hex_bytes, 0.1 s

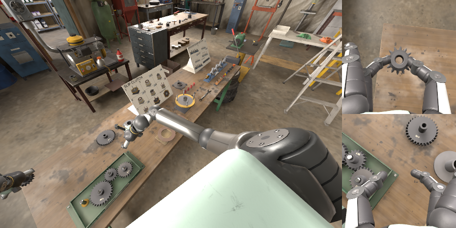R -280 660 368, -61 80 1, -4 -5 100, 46, tips 0 -32 144, 23 103 129, 0 31 146, -23 103 129. L -758 694 166, -48 82 31, 59 4 81, 24, tips 0 22 144, 23 -85 143, 0 -20 146, -23 -83 143. Base. Camera 799, 0 75 66, 100 0 0

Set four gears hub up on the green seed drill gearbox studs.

800800800800800800A2F800800800800800800800800800800800800800800800800800800EBA800800800800800800800800800800800800800800800
